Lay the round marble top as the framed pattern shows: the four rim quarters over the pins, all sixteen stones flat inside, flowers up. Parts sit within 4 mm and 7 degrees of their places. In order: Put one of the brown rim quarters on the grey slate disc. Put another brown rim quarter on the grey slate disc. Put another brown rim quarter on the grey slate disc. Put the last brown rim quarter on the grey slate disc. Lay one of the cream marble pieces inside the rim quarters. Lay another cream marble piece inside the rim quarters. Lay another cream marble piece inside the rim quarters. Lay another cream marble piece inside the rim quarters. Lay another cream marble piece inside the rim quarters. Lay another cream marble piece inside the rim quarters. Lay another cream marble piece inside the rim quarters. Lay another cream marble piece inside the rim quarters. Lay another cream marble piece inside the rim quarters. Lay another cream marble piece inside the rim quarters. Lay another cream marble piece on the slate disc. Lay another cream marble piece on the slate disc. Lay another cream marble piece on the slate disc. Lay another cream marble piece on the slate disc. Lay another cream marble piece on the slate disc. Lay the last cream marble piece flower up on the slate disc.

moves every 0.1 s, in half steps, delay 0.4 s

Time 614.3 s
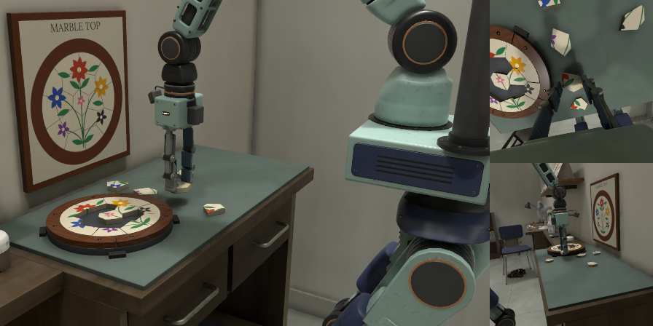C518 R468603526500600501547500588047e514460505

R468488477500494500500
R448486465500492500500
R433486456500490500500
R423492448500488500500
R418498442500486502500
R417506444500486502500
R423510450500488502500
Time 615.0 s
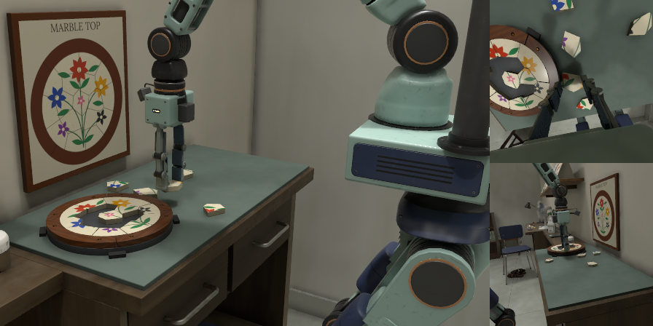C518 R462601522500600500543500590047e512461502

R437514459500490502500
R453514468500492502500
R469512479
R482508488500498502500
hold
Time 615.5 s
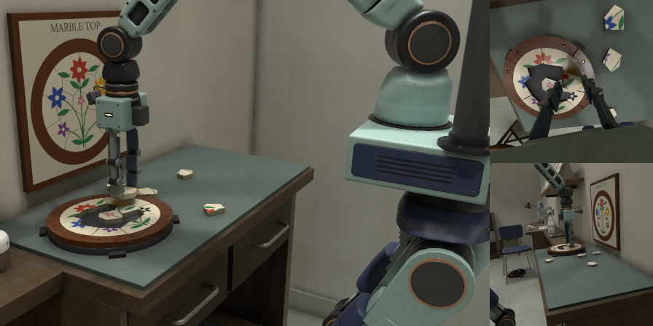C518 R441601507500600500532500595047e504470495

hold
hold
R500500500500498500500
R500504500
R500508500
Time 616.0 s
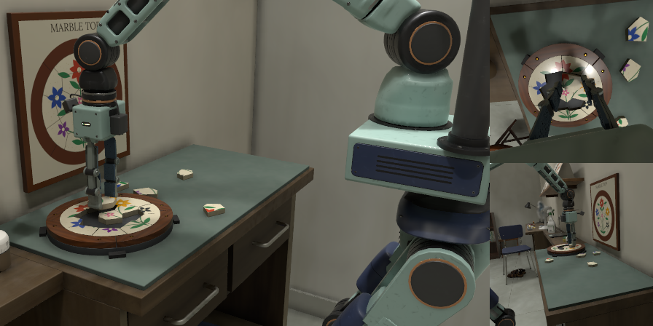C518 R433604502500600500529500596047e500476493

R500510498
R500510500
R502510500
R502508500
hold
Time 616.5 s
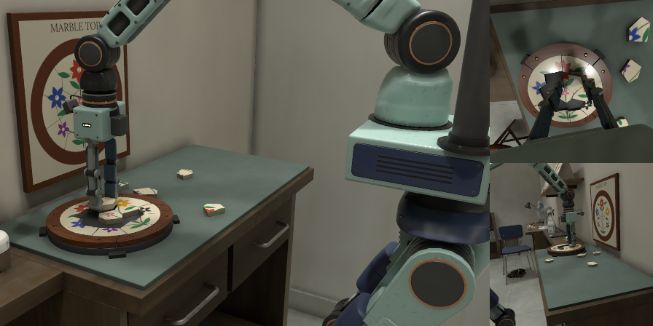C518 R433605502499600500528500596047e500477493

R500500500500500500510
R500500500500500500509
hold
hold
hold
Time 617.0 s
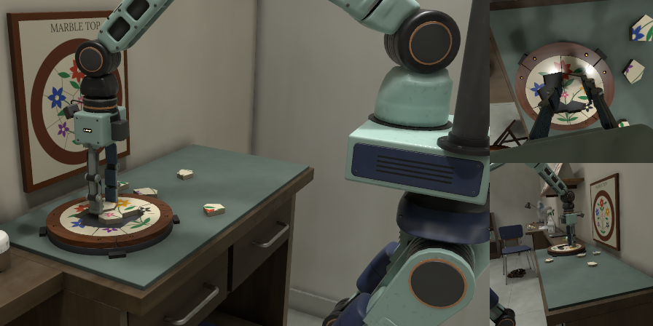C518 R434607502499600500528500596047e499478493

hold
R500492500
R501484504500502500500
R510482520500512500500e509486498
R520486541500524500494
R530484563500540500500
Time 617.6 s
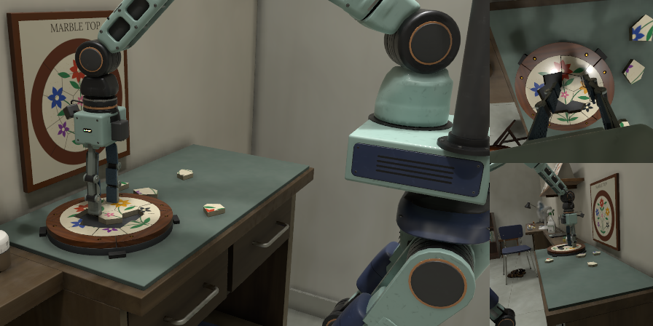C518 R434607502499600500528500596056e499478493

R540484584500554500500
R549486600498562500500
R553488609498568500500
R554492613500570498500
R555500611500570498500
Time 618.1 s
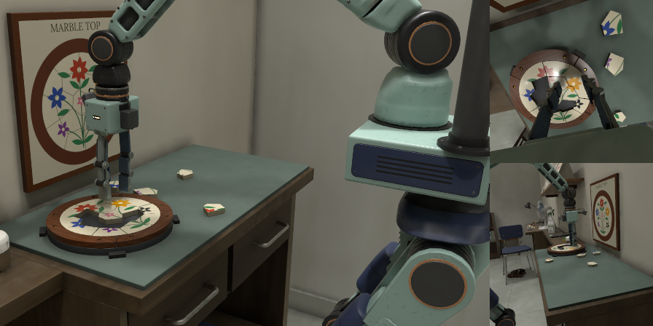C518 R439602513499600501549500587050e502474495

R554506613500570500500
R553510611500568500500
R552512606500566498500
R547516597500560498500
R537516579500550500500
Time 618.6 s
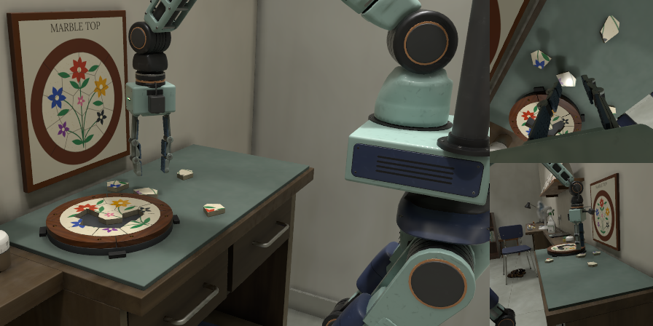C518 R453600542500600500592500540050e506469505

R529514559502538500500
R519510539502524500500
R510508520500514500500
R504504509
hold
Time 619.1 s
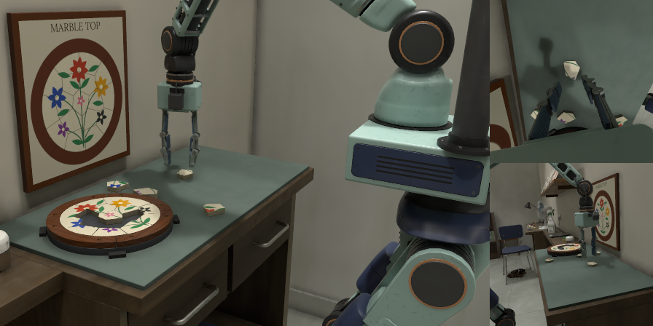C518 R465604568500600500599499485050e506473517

hold
R502512500502498500500
R502524502
R502528502500498500500
R500522500
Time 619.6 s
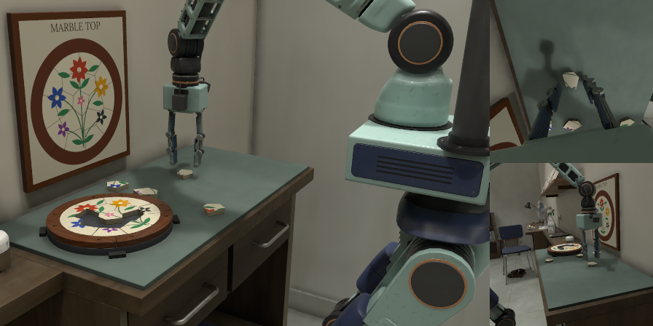C518 R467605572500600500597500476050e506475520

R500514498
R500506500
hold
hold
R500500500500500500482
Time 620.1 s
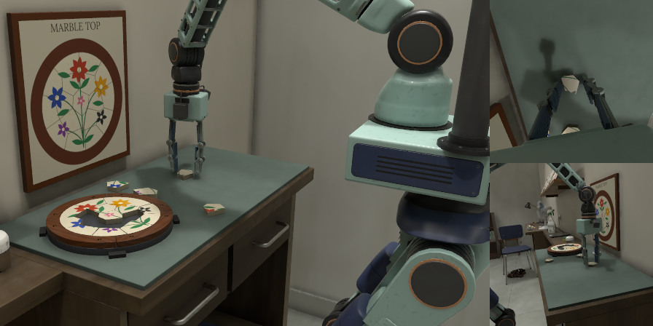C518 R467611572500600500597500478050e504478522

hold
hold
hold
hold
hold
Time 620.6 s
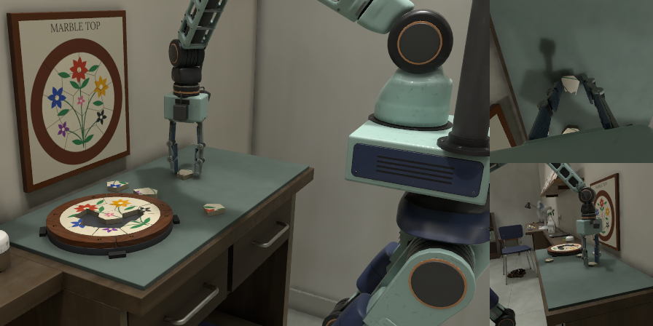C518 R467611572500600500597500478046e504479522

R500498500500500500494
R500488500
R500478500
R500468498
R500464498
R500472500
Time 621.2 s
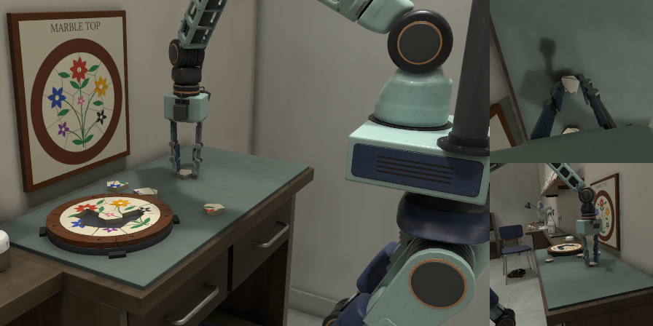C518 R467611572500600500597500478037e504479522

R500482502
hold
hold
hold
R498498489500488500500
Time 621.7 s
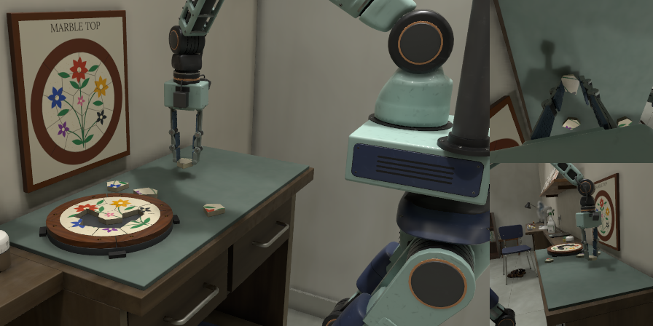C518 R467603572500600500597500478037e506474520

R495494476500476500500
R491492463500462500500
R487492454500450500500
R486494446500440500500
R485492442500434500500
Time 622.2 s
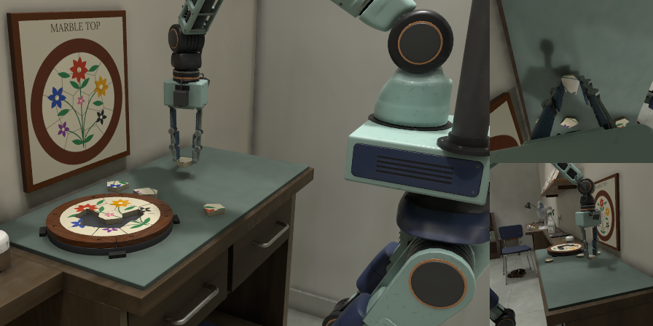C518 R467603571500600500599500484037e507473520

R486494440500432498500e507482477
R486494440500432498500e504484478
R484496438500430500500e508484483
R484496440498432500500
R486496438498432500500
